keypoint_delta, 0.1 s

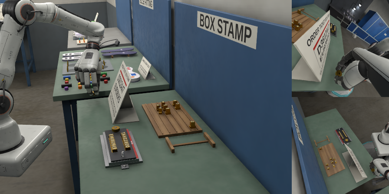R -261 503 1447, 0 100 -2, -17 -2 -98, 20, tips 22 43 176, 34 83 178, 9 87 178, -14 58 85, -30 58 77. Base. Camera 563, -1 35 94, 100 4 0

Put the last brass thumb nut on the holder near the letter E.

R513491457495499486505500514t501509498i499496499m499495498r500501497l500501498 B500500500
